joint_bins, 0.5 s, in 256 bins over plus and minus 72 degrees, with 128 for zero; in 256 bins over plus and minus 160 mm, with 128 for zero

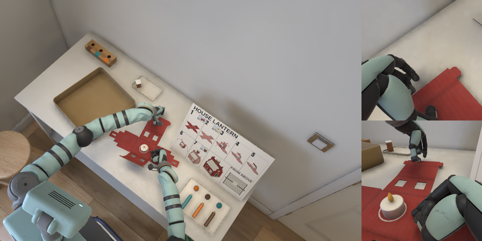R joints 67 32 -55 81 78 -38 63, 600 57 11, -19 73 -66, 97 25 0, 0, tips 18 37 68, 14 41 105, 5 37 63. L joints 85 28 -50 40 71 -75 72, 752 153 21, -6 -20 -98, -94 -31 13, 30, tips 13 -10 91, 13 -69 92, 5 -37 63. Torso joints 161. Base. Camera 233 -330 1549, 35 24 -91, 68 -73 7

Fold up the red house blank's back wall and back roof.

128 128 128 128 128 128 128 0 128 128 128 128 128 128 128 128 128 128 127 128 125 128 130 126 94 128 128 128 128 128 128 128 128 128 128 128 128 128
